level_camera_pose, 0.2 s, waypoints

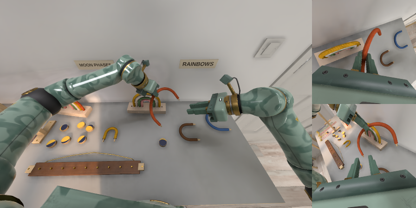R 145 324 268, -72 59 36, 52 13 84, 26. L -8 358 395, 41 84 34, 80 -15 -58, 14. Base. Camera 553, 0 74 67, 100 0 0
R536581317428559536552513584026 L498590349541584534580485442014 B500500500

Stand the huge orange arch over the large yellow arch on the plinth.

R540580314426557535543501590026 L496589350540584536572495431000
